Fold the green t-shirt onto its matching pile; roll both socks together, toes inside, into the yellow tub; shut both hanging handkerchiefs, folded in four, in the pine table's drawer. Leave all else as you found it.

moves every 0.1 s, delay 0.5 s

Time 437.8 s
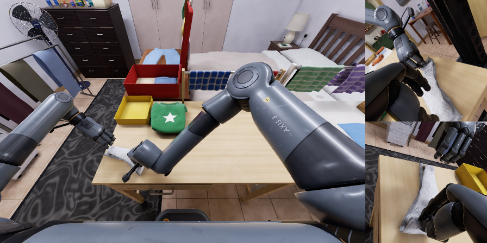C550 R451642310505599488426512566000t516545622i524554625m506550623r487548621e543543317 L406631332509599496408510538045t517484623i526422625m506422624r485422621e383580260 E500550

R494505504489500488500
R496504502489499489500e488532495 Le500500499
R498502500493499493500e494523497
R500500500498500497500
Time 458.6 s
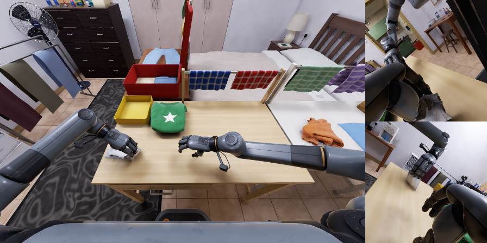C550 R509635322465593511412463529049t516514623i527580625m506580625r484580621e620568275 L440637321525596491408527529000t517456620i525441625m506441624r487447621e383585253 E500550

L505500499501499502500
hold
L500500500
hold
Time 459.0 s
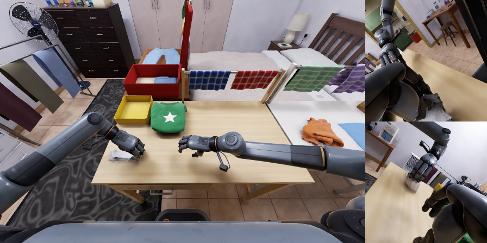C550 R508635322465593511412463529049t516514623i527580625m506580625r484580621e620568275 L447638321519598494406519527000t517456620i525441625m506441624r487447621e383585253 E500550

hold
hold
hold
L496499501499498496500
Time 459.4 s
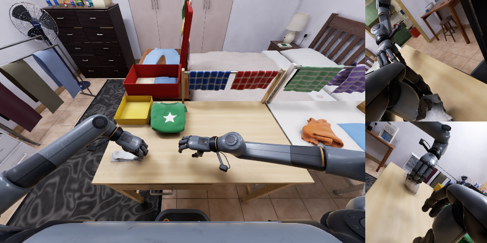C550 R508635322465593511412463529049t516514623i527580625m506580625r484580621e620568275 L451638320514599496404514524000t517456620i525441625m506441624r487447621e383585253 E500550

L492497502498496492500
L488496502498495490500
L486496503498495489500
L485496503498496489500
L485497503498496490500
L486500502498496490500
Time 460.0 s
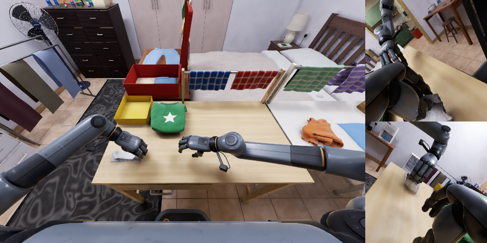C550 R508635322465593511412463529049t516514623i527580625m506580625r484580621e620568275 L450638321518598496404518522000t517456620i525441625m506441624r487447621e383585252 E500550

L487501502499496489500
L488502502499496489500
L489503502499496490500
L489504501499497490500m500511495
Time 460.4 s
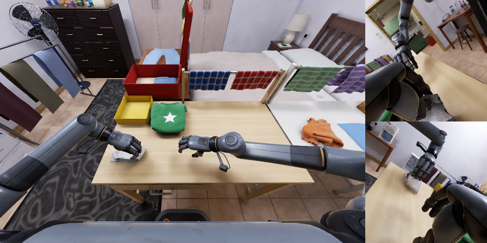C550 R509635322465593511412463529049t516514623i527580625m506580625r484580621e620568275 L444636322534594495407534515000t517455620i525441625m506441625r487447621e383586248 E500550

L489505501499497490500
L490506501499497491500
L491507500499498493500
L491507500499499494500
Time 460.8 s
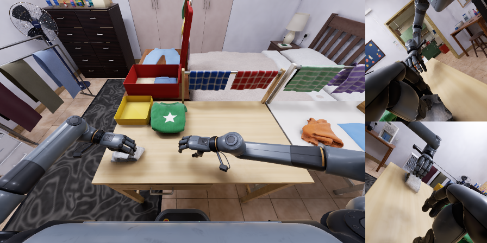C550 R509635322465593511412463529049t516514623i527580625m506580625r484580621e620568275 L439636323549587496414549509000t517455620i525440625m506441625r487447621e385589246 E500550

L492508500499499493500
L494507501500498493500
L495505501500498495500t504480490i498520492
L497502500499500503500t503484493i499517493m500509496
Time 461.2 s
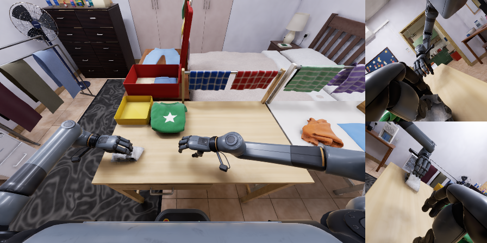C550 R509635322465593511412463529049t516514623i527580625m506580625r484580621e620568275 L435638323561579497421561504000t517455620i525440625m506441625r487447621e387593245 E500550

L499500500499501511500t503486494i499516494
L500499500499501514500t502491497i499512496m500507498r500499500e488485497
L500499500499501515500t501502501i500505498m500502499r500495500
L499499500499501515500t500510503i500500499m500499500r499493500
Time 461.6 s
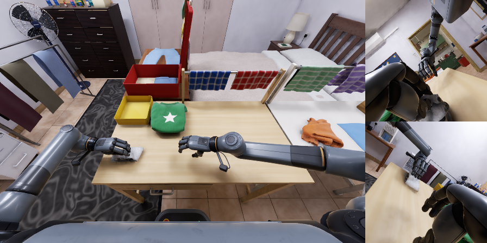C550 R509635322465593511412463529049t516514623i527580625m506580625r484580621e620568275 L432641323569572498428569502000t517455620i525440625m506441625r487447621e390596246 E500550

L499499500499501515500t500510503i500499500
L500500500499501515500t500511502i500496500m500496500r500495500
L500500500499500514500t500505501m500498500
L499500500500500514500t500505500i500495500m500495500r500495500
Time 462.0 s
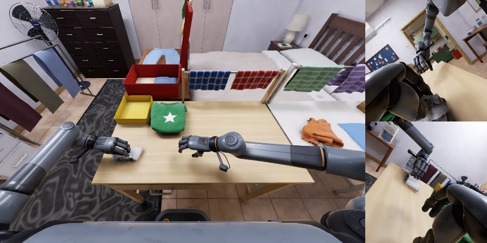C550 R508635322465593511412463529049t516514623i527580625m506580625r484580621e620568275 L431642324557582496418557502000t517456621i525441625m506441625r487446621e387593246 E500550

L498501499500500514500t500501500i500498501m500498500r500498500
L498501500500500513500t500505500i501494501m500494500r499494500
L498501500501500513500t500501500i500498500m500499500r500498500
L499502500501500514500t500506500i501494500m500494500r499494500
